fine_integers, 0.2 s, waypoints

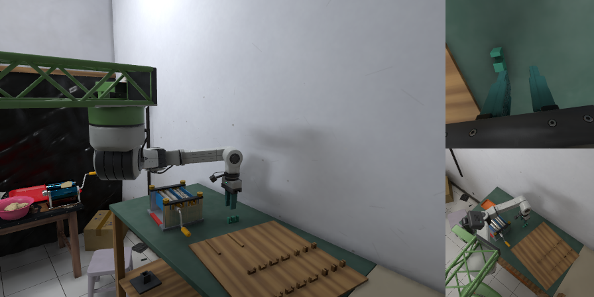R 855 38 69, 0 0 -100, 27 96 0, 29. Base. Camera -2 -701 569, 72 67 -21, 69 -73 4
85537,3802,6910,-4350,-31113,44,2885,0,0,0

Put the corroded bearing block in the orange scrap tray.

84366,1379,5771,-4892,-31030,45,2886,4,-1,2
